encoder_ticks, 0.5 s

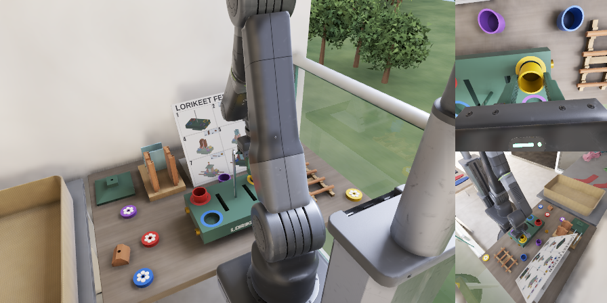R joints 9 28 112 0 40 -8, 397 -117 124, 0 0 -100, -1 -100 0, 43. Torso joints 470. Base. Camera -294 258 738, 76 -31 -57, -41 -91 -6
2145,2364,3322,2047,2506,1956,43,470,0,0,2048

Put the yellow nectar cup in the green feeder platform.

2145,2402,3332,2047,2459,1957,33,471,0,0,2048
